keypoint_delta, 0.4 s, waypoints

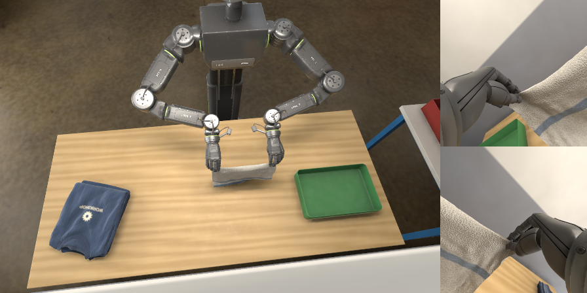R -2 1030 396, 4 86 -51, 7 -51 -86, 0, tips 13 32 104, 18 43 106, 3 43 107, -11 38 102, -24 40 92. L 236 1030 423, 4 86 -50, -8 51 86, 0, tips 13 -33 106, 19 -45 106, 5 -46 107, -10 -38 103, -23 -40 92. Base. Camera 1320, 1 90 44, 100 -1 0

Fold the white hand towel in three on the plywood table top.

R499463502502490483502487485t506537477i497476487m501486492r500500500l500501500 L500463502502488478501490487t506457473i496525487m499516491r500500500l500499500 B500500500
